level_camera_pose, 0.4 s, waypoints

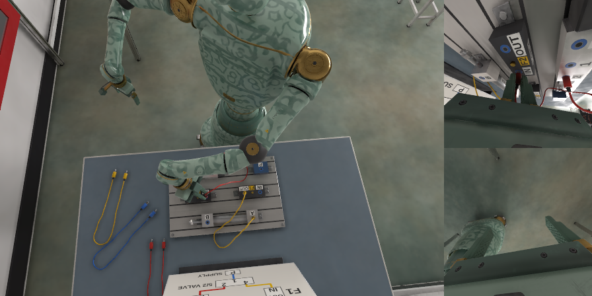R -436 1129 670, 0 100 0, -83 0 56, 110. L -53 1034 176, 52 82 -23, 42 -1 91, 12. Base. Camera 1904, 2 94 34, 100 -2 0
R391782417500600500417500556110 L487759294552582477542499591012 B500500500

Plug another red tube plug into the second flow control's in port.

L487762294552582477542499591000
